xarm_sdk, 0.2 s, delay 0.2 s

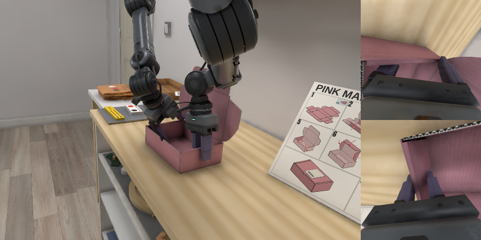R 308 -100 43, 2 -19 -98, -10 98 -19, 31. L 307 105 52, 58 14 -80, 76 27 59, 86. Base. Camera -92 -693 402, 45 83 -34, 89 -46 6
right.set_servo_cartesian([307.9, -100.4, 42.8, -169.0, -0.2, -174.4])
right.set_gripper_position(279)
left.set_servo_cartesian([307.3, 105.0, 51.5, 143.7, 3.0, 107.3])
left.set_gripper_position(776)
base.move(0.0, 0.0, 0.0)

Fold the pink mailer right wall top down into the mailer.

right.set_servo_cartesian([306.8, -108.2, 38.3, -171.2, -0.3, -173.8])
right.set_gripper_position(134)
left.set_servo_cartesian([301.4, 105.1, 40.4, 147.0, 2.9, 107.3])
left.set_gripper_position(753)
